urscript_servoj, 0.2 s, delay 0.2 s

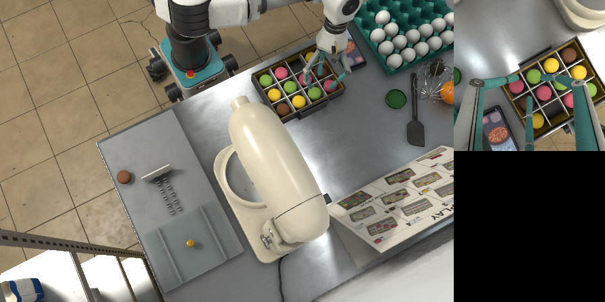R joints 114 -12 -102 75 96 -88 -123, 608 208 72, 25 -16 -95, -86 -48 -15, 57, tips 0 -34 199, 30 17 199, -31 18 199. Torso joints 285. Base. Camera 966 -275 1189, -26 11 -96, 48 87 -3
servoj([1.9867, -0.2151, -1.7787, 1.3162, 1.6791, -1.5331, -2.1401])
rq_move(172)
set_thumb([0.000, -0.034, 0.199])
set_index([0.030, 0.017, 0.199])
set_middle([-0.031, 0.018, 0.199])
set_torso([0.285])
set_base([0.000, 0.000, 0.0000])

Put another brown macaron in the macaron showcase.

servoj([1.9801, -0.2136, -1.7995, 1.3254, 1.6665, -1.5135, -2.1328])
set_index([0.029, 0.017, 0.199])
set_middle([-0.030, 0.018, 0.199])
set_torso([0.287])
